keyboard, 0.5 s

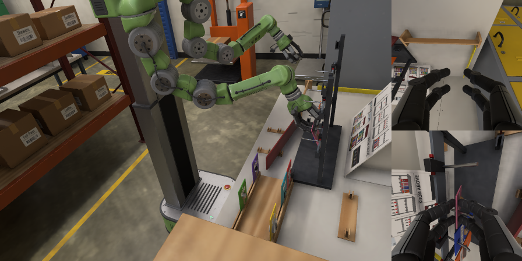R 363 701 930, 44 87 -23, -78 50 38, 1, tips 19 -8 147, 18 10 147, -18 9 146, -18 -8 146. L 464 634 1481, 57 77 -30, 46 0 89, 24, tips 19 20 147, 18 -20 147, -18 -20 147, -18 20 147. Base. Camera 863, -10 56 82, 99 17 0

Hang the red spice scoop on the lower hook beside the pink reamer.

R> z13 thumb 0 -7 1 index 0 6 0 middle 0 7 1 ring 0 -7 0
